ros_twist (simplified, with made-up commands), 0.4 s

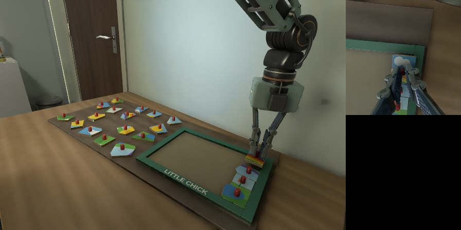R 631 -290 789, 1 0 -100, 47 -88 0, 10. Base. Camera 168 -403 1061, 67 62 -41, 69 -72 4

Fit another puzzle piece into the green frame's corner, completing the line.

twist: {linear: {x: -0.001, y: 0.000, z: -0.011}, angular: {x: 0.00, y: 0.00, z: 0.00}}
gripper: {position: 0.000}
cmd_vel: {linear: {x: 0.000, y: 0.000}, angular: {z: 0.000}}
